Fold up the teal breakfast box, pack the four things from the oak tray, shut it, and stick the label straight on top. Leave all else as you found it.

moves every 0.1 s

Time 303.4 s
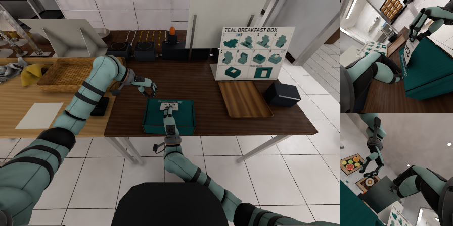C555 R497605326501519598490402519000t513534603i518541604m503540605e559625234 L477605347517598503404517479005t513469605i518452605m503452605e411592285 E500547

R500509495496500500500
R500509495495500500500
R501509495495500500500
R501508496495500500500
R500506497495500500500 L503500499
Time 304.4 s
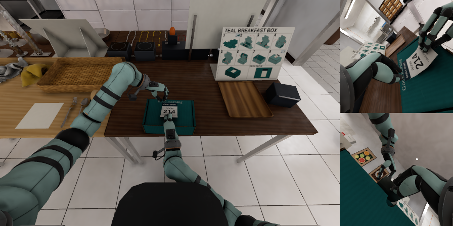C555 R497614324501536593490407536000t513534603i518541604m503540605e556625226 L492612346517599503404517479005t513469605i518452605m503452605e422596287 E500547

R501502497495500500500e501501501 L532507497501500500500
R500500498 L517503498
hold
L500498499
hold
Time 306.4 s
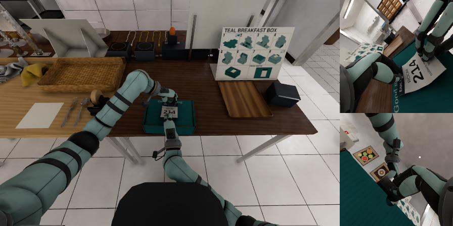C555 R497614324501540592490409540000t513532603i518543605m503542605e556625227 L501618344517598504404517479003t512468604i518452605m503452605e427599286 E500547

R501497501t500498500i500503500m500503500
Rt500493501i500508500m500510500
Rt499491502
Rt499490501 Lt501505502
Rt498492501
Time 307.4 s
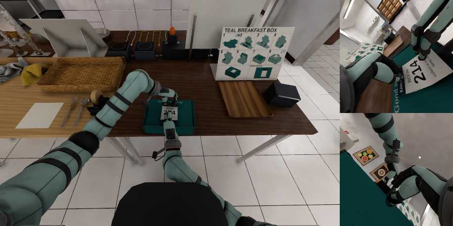C555 R497614323501540592490409540021t513519605i518552606m503552605e556625226 L501617344517598504404517479004t513468604i518452605m503452605e427599286 E500547

R501498496t498503500 Lt501506502
Lt501506502
R501498497t498504499
Rt498504499 Lt501507502
Rt498504499
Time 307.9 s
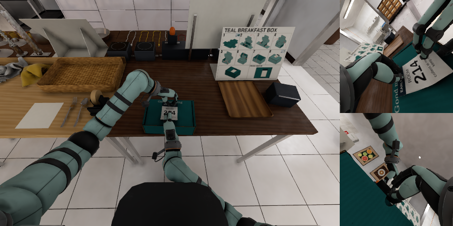C555 R497614322501540592490409540018t513521605i518552606m503552605e556625225 L501617344517598504404517479004t513468604i518452605m503452605e427599285 E500547

Rt498504499
hold
Rt499503499 Lt500507501
R501498498t499503499
R501498497499500501500
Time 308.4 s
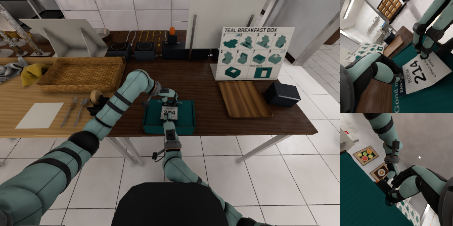C555 R497614322501540592490409540016t512524605i518552606m503552605e556625225 L501617344517598504404517479004t513469604i518452605m503452605e427599286 E500547

R501497496
R501497496t500502499 L500504499t500507502
hold
R501498497
hold
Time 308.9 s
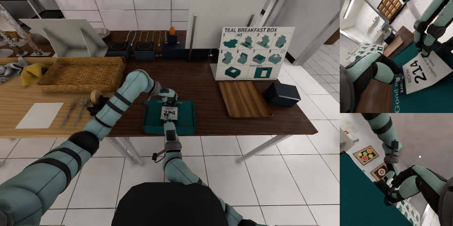C555 R498614321501541591490409541016t513524604i518552606m503552605e556625224 L501617344517598504404517479004t513469604i518452605m503452605e427599285 E500547

hold
Lt499508502
hold
hold
R500498498
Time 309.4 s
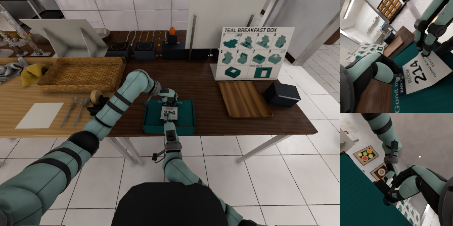C555 R498614321501541591490409541015t512524604i518552606m503552605e556625224 L501617344517598504404518479004t513469604i518452605m503452605e427599286 E500547

R500498497
hold
R500499497t500502500
R500499497
hold
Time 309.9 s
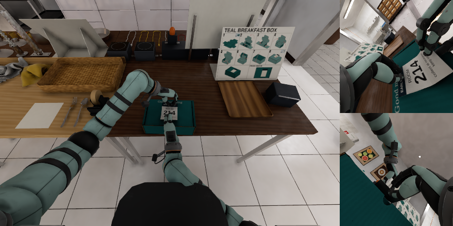C555 R497614320501541591491409541015t512524604i518552606m503552605e556625223 L501617344517598504404517479004t513469604i518452605m503452605e427599286 E500547

Lt499508502
Rt501500500
Rt500501500
hold
hold
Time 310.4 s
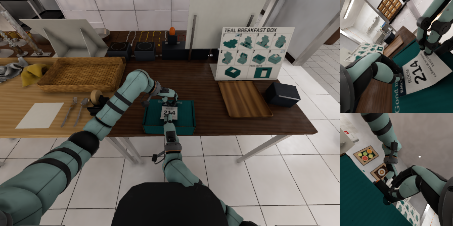C555 R497614320501541591490409541014t513526604i518552606m503552605e556625223 L501617344517598504404518479004t513469605i518452605m503452605e427599286 E500547

Lt499509501
hold
R500499500
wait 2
R500498490
R501498481
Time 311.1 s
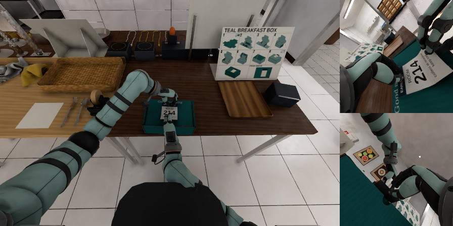C555 R497613319501541591491409541013t513526604i518552606m503552605e556625222 L501617344517598504404518479005t513469604i518452605m503452605e427599286 E500547

R512497480497499500500e516498485
R525496485494497501500e535498494
R538497493490495502500e548495501
R544497503488494502500e553492507 Lt499508502
R538498516487493502500e551489525
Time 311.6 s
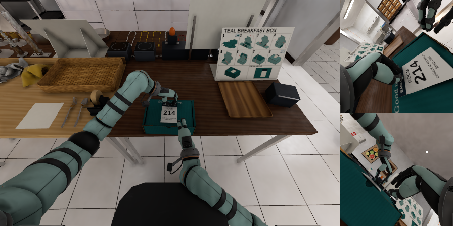C555 R512613313494553584489416553013t513526604i518552606m503552605e576623220 L501618344517598504404518479005t513469604i518452605m503452605e427599286 E500547

R527500526486493502500
R517505526488494502500 Lt499507502
R510510520492496502500 L499504498
R505511510496498501500 L499504488t499506502
R501510502 L498505476
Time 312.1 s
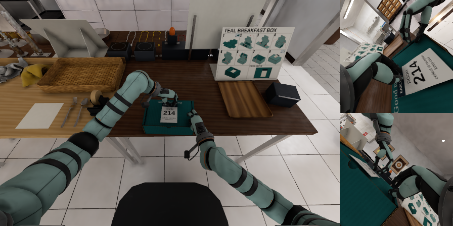C555 R521617323484567573486426565013t513527604i518552606m503552605e591618233 L501618342517598504404517479004t509468604i518452605m503452605e426600284 E500547

R500506499 L498504468
R499503499t500496502 L499504466t505508503
Rt500493502 L501505467t506508503
Rt500491503 L505505471t507508503e497512485
Rt500490503 L512503488499500500500t507507502e509507496
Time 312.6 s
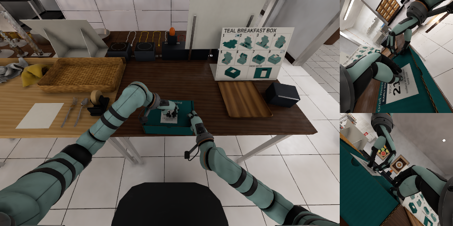C555 R521619324484567573486426565007t513532603i518552606m503552605e591618233 L501618326517598505404518479005t509469605i518452605m503452605e421606277 E500547

Rt500489503 L517504507t508507501
Rt500488503 L513504521t508503500
Rt501486503 L508506530t505495499
Rt502485503 L504505535t500490498
Rt501484502 L501504534t499492499
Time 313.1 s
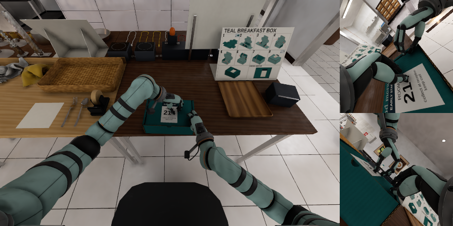C555 R521618324484567573486425565008t512532604i518552606m503552605e591618234 L506617337516599503404516479010t522474606i518452605m503452605e428601285 E500547

Rt501483502 L491504527t496494499
Rt501482502 L480503518t495497500
Rt500481503 L472502507t493501501
Rt500481503 L470501497t492505501e482506490
Rt500480503 L479501483t491506501
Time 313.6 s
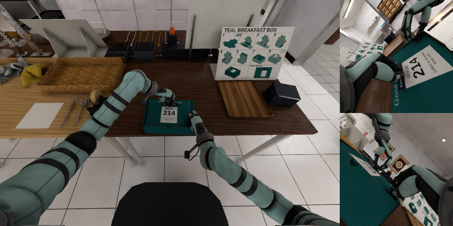C555 R521618324484567573486426565009t513530603i518552606m503552605e591618233 L496618344517598504404517479000t518463603i518452605m503452605e424599284 E500547

Rt500479503 L491502472t491507501
Rt500479503 L497502467t493508501
Rt500478503 L498502466t497508502
L498502469t500508502
R499502499t500477503 L498501475t502507502
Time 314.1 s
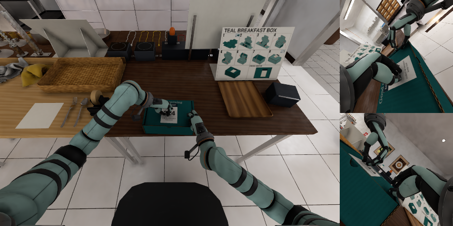C555 R521618324484567573486425565010t513529603i518552606m503552605e591618233 L494618328517598505404517479003t507468603i518452605m503452605e416605275 E500547

R499496499 L499496485t504507502
R500490499t500477502 L499491494t505506502e499499501
R500486499 L498488499t504500501e500496504
R500486499 L498488499t503496500
R500491499t499497500 L499492499
